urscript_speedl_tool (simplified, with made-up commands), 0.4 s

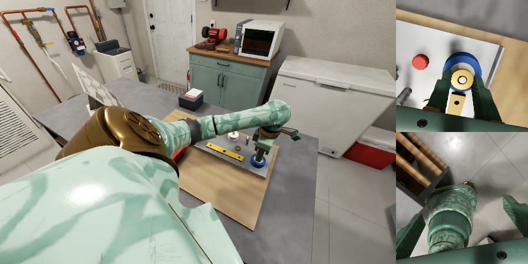R 368 411 -94, 0 100 0, 44 0 -90, 110. L 248 499 405, 1 100 -1, -51 0 -86, 29. Base. Head 64 42. Camera 575, 0 68 74, 100 0 0

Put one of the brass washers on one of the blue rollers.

right: speedl(in_tool([0.000, 0.000, 0.000, 0.00, 0.00, 0.00]), a=5)
right: rq_move(0)
left: speedl(in_tool([-0.001, 0.000, 0.024, -0.01, 0.00, 0.02]), a=5)
left: rq_move(160)
set_base([0.000, 0.000, 0.000])
set_head([0.00, 0.00])
